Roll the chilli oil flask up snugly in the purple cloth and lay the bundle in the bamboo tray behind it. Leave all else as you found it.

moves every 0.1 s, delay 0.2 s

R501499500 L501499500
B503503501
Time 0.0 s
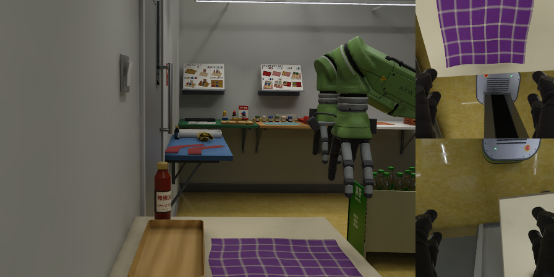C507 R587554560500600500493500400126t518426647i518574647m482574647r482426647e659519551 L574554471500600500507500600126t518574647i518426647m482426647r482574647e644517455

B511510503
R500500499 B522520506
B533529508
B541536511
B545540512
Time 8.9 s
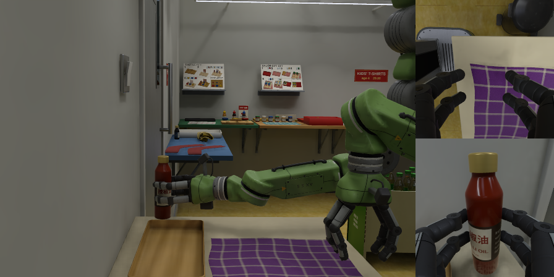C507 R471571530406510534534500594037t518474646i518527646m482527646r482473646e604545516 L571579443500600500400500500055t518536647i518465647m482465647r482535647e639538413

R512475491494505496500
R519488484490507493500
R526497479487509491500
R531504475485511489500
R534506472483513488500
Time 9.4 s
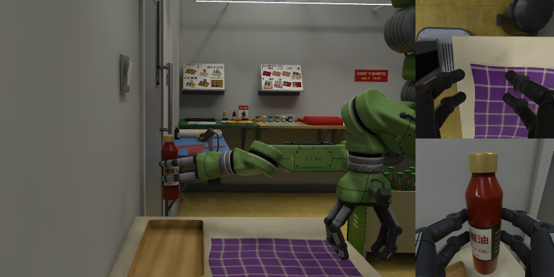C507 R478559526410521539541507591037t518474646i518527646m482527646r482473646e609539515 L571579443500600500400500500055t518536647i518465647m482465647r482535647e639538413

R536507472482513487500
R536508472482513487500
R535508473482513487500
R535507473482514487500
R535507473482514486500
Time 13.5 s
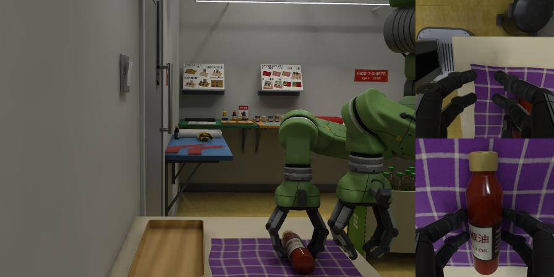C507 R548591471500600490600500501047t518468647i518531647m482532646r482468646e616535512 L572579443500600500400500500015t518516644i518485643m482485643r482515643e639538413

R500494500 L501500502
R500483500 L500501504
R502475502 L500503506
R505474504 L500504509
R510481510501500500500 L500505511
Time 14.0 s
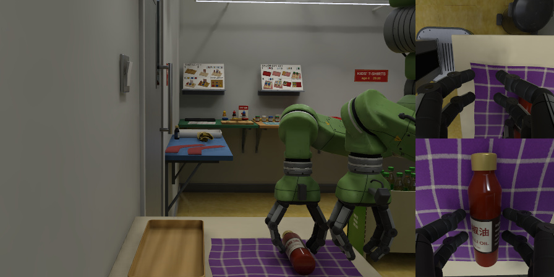C507 R548586471500600490600501501050t518467647i518533646m482533646r482467646e616534512 L571580444500600500400500500028t518522647i518478647m482478647r482522647e639539413

R517489517503500500500 L500506512
R526497525504500499500 L499506513501500500500
R533501531505500499500 L500507513
R534504531505500500500 L500506511
R531507526504500500500 L500505509
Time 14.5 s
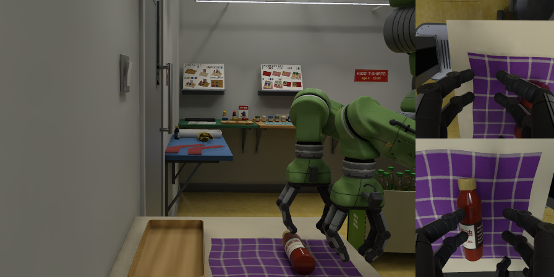C507 R556579480500600494600500500050t518467647i518533646m482533646r482467646e622531516 L571583450500600500400500500029t518523647i518478647m482478647r482522647e636541414

R526511518503500499500 L500503508
R520515509502500499500 L500503506500499500500
R512513503
R506507501 L500501501
hold
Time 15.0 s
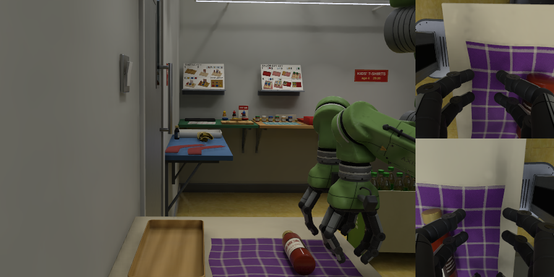C507 R570585490500600499600500500050t518467647i518533646m482533646r482467646e638531523 L571585455500600500400500499029t518523647i518478647m482478647r482522647e633542415

hold
hold
R500504499t500506500i500495500m500495500r500505500 L500504500
R500508499t500510500m500490500r500510500 L500508500500501500500
R500510499t500505500i500495500m500495500r500505500 L500510499
R500509500501500500500t500505500i500495500m500495500r500505500 L500509499
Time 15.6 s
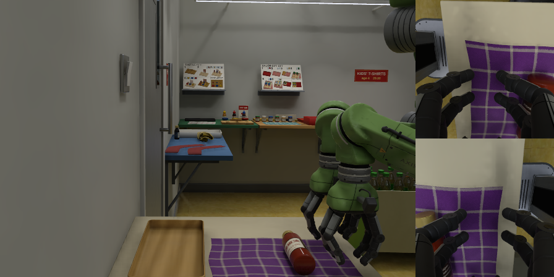C507 R571587490500600500600500500045t518470647i518531647m482530646r482469646e639532524 L571587455500600500400500499029t518523647i518478647m482478647r482522647e633543415

R501508500i500495500m500497500r500503500 L500509499
R501507500i500498500 L500507500
R500507500t500506498i500492498m500492498r500508498 L501506500
R500505500t500501500i500498500m500499500r500501500 L501505500
R500505500t500499500 L501505500
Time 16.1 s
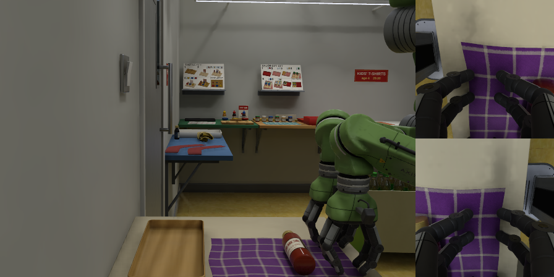C507 R571592490501600501600499500031t518477647i518524646m482523646r482477646e639533524 L570591455500600500400500500029t518523647i518478647m482478647r482522647e634544414

R501504500i500502501m500503501 L500504500
R501503500 Li500499500m500499500
Ri500502501r500498501
Rt500498501m500503501 Lm500499500r500501500
Ri500503501r500497501
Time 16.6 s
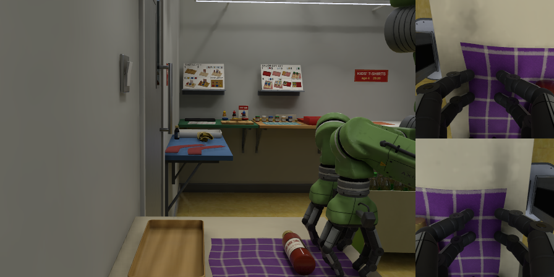C507 R570593489500600500600500500028t518478646i518521646m482521646r482479646e639534524 L570593455500600500400500500029t518523647i518478646m482477646r482522647e634545414

R502503500t500501501i500499501m500500501r500501501 L501503500t500497500i500502500m500502500r500497500
R505502500t500504500i500496501m500497501r500503501 L505502500500500499500t500495500i500504500m500504500r500495500
R509502500t500505500r500504501 L509502499t500495500i500504500m500504500
R512503501t500506500i500495500m500496500r500505500 L511502499t500494500i500504500m500504500r500495500
R513502501t500505500i500495500m500496500r500505500 L512502500t500495500i500504500m500504500r500495500
R513502501t500505500i500496500m500496500r500505500 L512502500t500495500i500504500m500504500r500495500
R512502500t500505500i500496500m500496500r500505500 L512501500t500495500i500504501m500504501r500495500
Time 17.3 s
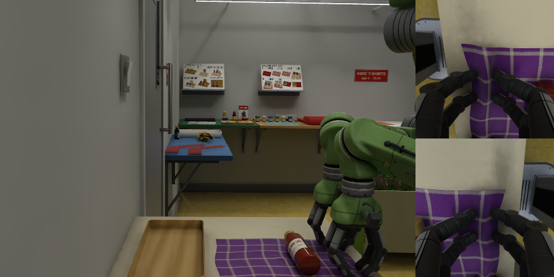C507 R573593489500600500600500500015t518484647i518515646m482516646r482482646e641534526 L573593455500600500400500500017t518516647i518483646m482482646r482517647e636545413

R512502500t500505500i500496500m500496500r500505500 L512502500t500495500i500504501m500504501r500495500
R512502501t500505500i500496500m500496500r500505500 L512502499t500495500i500504500m500504500r500495500
R512502501t500505500i500496501m500496501r500505500 L512502499t500495500i500505500m500505500r500495500
R511502501t500505500i500496500r500504500 L511502500t500495500i500504500m500504500r500495500
R508502500t500505500i500496500m500496500r500505500 L508502500t500495500i500504500m500504500r500495500
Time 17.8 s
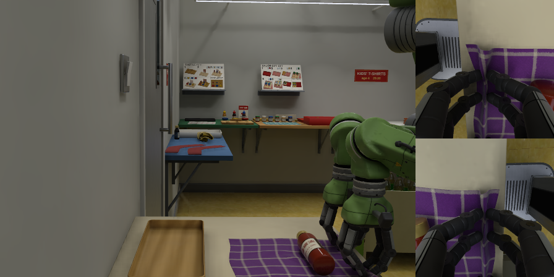C507 R579593489500600500600500500001t518492647i518509646m482510646r482490646e644533529 L579593455500600500400500500003t518508647i518490646m482490646r482510647e639544410

Rt500501499i500494500m500495500r500505500 Lt500499500i500505500m500505500r500494500
Ri500498500m500494500r500506500 L502502499i500506500m500506500r500493499
Ri500499499r500502499 Li500501499m500507499r500497499
R501503501t500505499i500495498m500495498r500505498 Lt500495498i500505498m500505498r500493497
Rt500509496i500489495m500489494r500512494 Lt500490496i500511495m500511494r500487494
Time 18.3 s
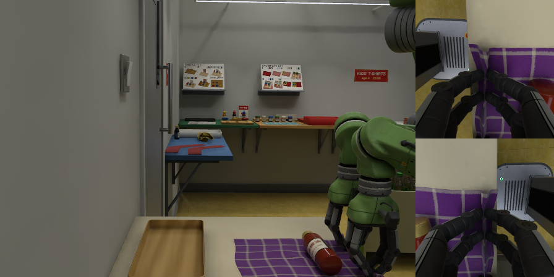C507 R581592489500600500600500500000t518491647i518507648m482507648r482491648e646532530 L581592455500600500400500500001t518509648i518492648m482492648r482508648e640544408

Rt500512494i500482492m500484491r500519491 Lt500486494i500517492m500517491r500480491
Rt500513493i500480490m500481490r500521490 Lt500485493i500520491m500520490r500478490
R501503501500499500500
hold
Lm500520490
R498498500 L498498499
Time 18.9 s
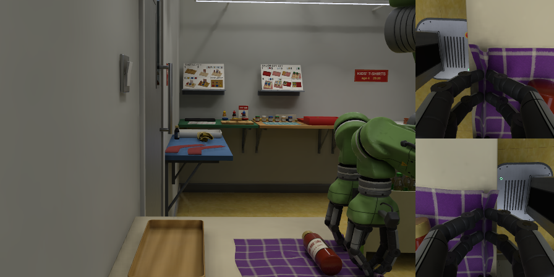C507 R581593489500600500600500501000t518492647i518507647m482507647r482491647e646532530 L581592455500600501400500500000t518507648i518492647m482492648r482508648e641544408

R493490500 L494490499499499500500
R487483500500499500500 L487483500r500479489
R482480499 L482480500
R478481499500499500500 L478481499499499500500
R474484499 L475484499
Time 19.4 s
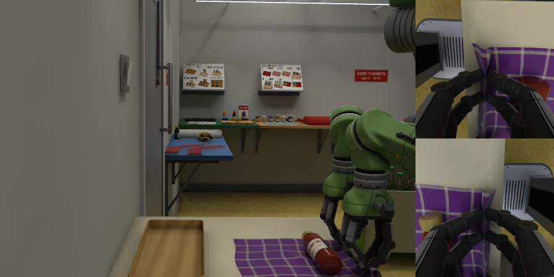C507 R578588490500600500600500502000t518492647i518507647m482507647r482491647e644532529 L577588455500600500400500499000t518507648i518492647m482492648r482508648e639543410

R473489499 L474489499
R473494499 L474494499
R477498499 L477498499
R480500499 L481500500
R484500499 L485501500
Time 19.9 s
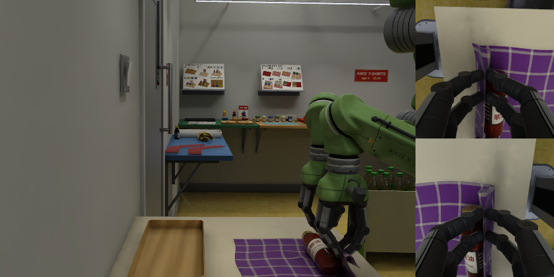C507 R564582489500600500600500503000t518492647i518507647m482507647r482491647e634531521 L564582454501600499400501498000t518507648i518492647m482492648r482508648e629541418

R486501499 L487501500
R486501499 L487501499
R486501500 L486501499
R485501500 L486501499
R485502500 L486502499
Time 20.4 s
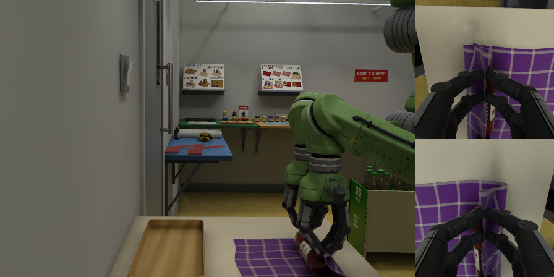C507 R555582489500600500600500503000t518492647i518507647m482507647r482491647e626531518 L556582454500600499400500498000t518507648i518492647m482492648r482508648e622541421

R486502500 L486502499
R487502500 L486502499
R490501500 L490502500
hold
R500500500
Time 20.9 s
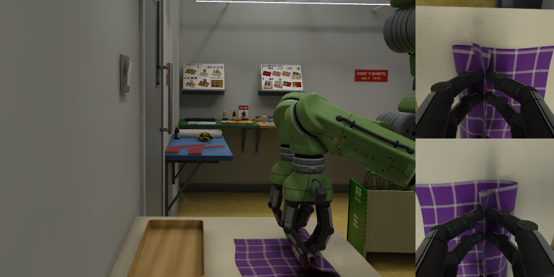C507 R547582489500600500600500503000t518492647i518507647m482507647r482491647e619531515 L548582454501600499400501498000t518507648i518492647m482492648r482508648e616540424

hold
hold
hold
hold
Rt500513494i500481491m500482491r500519491 Lt500486493i500519491m500519490r500480490
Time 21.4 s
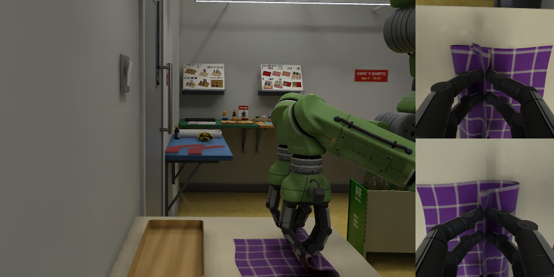C507 R547582489500600500600500503000t518492647i518507647m482507647r482491647e618531515 L547582454500600499400500498000t518507648i518492647m482492648r482508648e615540424

Rt500505497i500491495m500491495r500510495 Lt500494496i500509495m500510495r500490494
Rt500492499i500507498m500507498r500494498 Lt500508498i500494498m500494498r500506498
Rt500484499i500517499m500517499r500485499 Lt500516499i500484499m500484499r500516499
Rt500483500i500520500m500519500r500482500 Lt500518500i500481501m500481500r500518500
Rt500490500i500513501m500513501r500488501 Lt500510500i500487501m500487500r500513500
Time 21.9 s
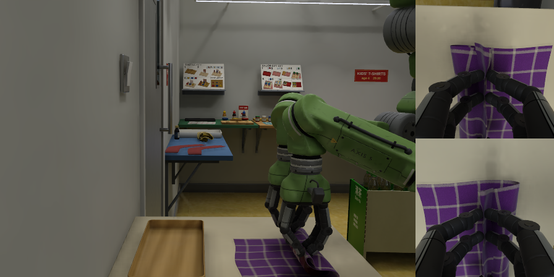C507 R546582489500600500600500503005t518488646i518509645m482509645r482490646e618531515 L547582454500600499400500498005t518511646i518490645m482491646r482510646e615540424

Rm500509501 Lt500503500i500495500m500492501
Rm500506501 Li500499500m500495501r500501500
R501498500 L501498500500501500500m500496501
R499490502m500504501 L501489501498503502500m500496501
R496483506500500502500m500502501 L502482503495506505500m500498501
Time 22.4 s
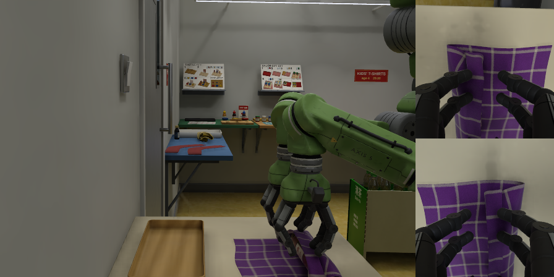C507 R546582489500600500600500503035t518474646i518525646m482526646r482475647e618531515 L547582454500600499400500498034t518525646i518475646m482475646r482525646e615540424

R491483514500500505500m500498500 L505482506489511511500m500501500
R487488521500500508500m500497500 L507489508484516515500m500503500
R483492526500499509500t500501501 L508494509481519517500
R481495528500499509500 L507497509481520518500
R479495529500500510500m500499500 L507498509481520518500
